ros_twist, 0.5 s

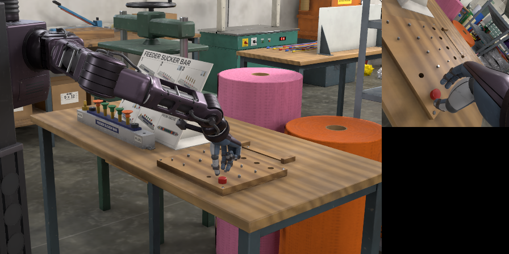R 183 -579 60, 0 0 -100, 100 -6 0, 30, tips 13 18 105, 20 61 105, 5 60 106, -8 34 55, -17 33 50. Base. Camera -1039 -1154 550, 85 46 -27, 48 -88 0

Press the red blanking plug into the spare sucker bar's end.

twist: {linear: {x: 0.004, y: 0.000, z: -0.008}, angular: {x: 0.00, y: 0.00, z: 0.00}}
gripper: {position: 0.030}
thumb: {thumb_x: 0.000, thumb_y: 0.000, thumb_z: 0.000}
index: {index_x: 0.000, index_y: 0.000, index_z: 0.000}
middle: {middle_x: 0.000, middle_y: 0.000, middle_z: 0.000}
ring: {ring_x: 0.000, ring_y: 0.000, ring_z: 0.000}
little: {little_x: 0.000, little_y: 0.000, little_z: 0.000}
cmd_vel: {linear: {x: 0.000, y: 0.000}, angular: {z: 0.000}}
